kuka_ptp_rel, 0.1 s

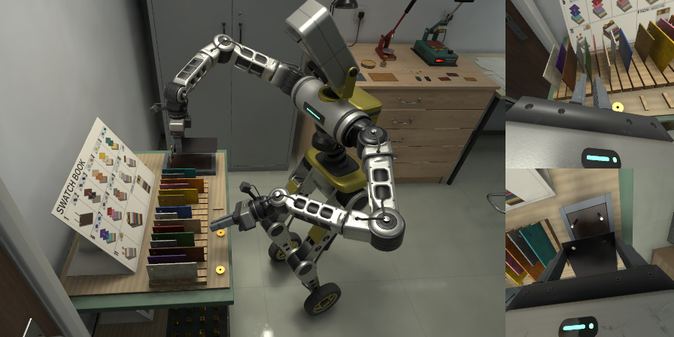R joints 116 39 -124 84 -68 77 -119, 511 -245 129, 0 0 -100, -42 -91 0, 89. L joints 74 58 -91 118 11 -43 50, 549 162 116, 86 -30 -41, -47 -78 -42, 14. Torso joints 395. Base. Camera 801 786 915, -39 -65 -65, -88 47 5

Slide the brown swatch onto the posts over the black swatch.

R: PTP_REL {A1 -0.35, A2 -0.21, A3 -0.11, A4 -0.22, A5 -0.21, A6 -0.14, A7 -0.29}
R: GRIP(75.0)
L: PTP_REL {A1 1.55, A2 0.83, A3 -0.35, A4 -2.77, A5 7.88, A6 2.85, A7 -1.07}
